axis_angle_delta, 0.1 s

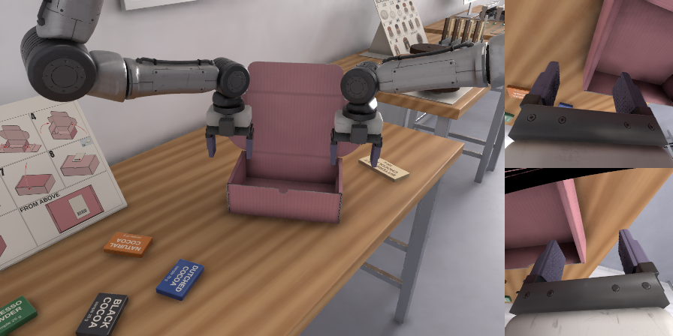R 50 -141 927, 0 0 -100, -43 -90 0, 77. L 173 109 929, 0 0 -100, -40 -92 0, 76. Base. Camera -633 305 1351, 83 -25 -49, -30 -95 -1

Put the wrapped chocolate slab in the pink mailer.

right position: -3.3 -4.4 -0.9; rotation: 0.00 0.00 1.00 5.2; gripper: 8.0
left position: -1.4 2.8 -0.7; rotation: -0.01 0.00 1.00 9.3; gripper: 7.9
base: 0.0 0.0 0.0
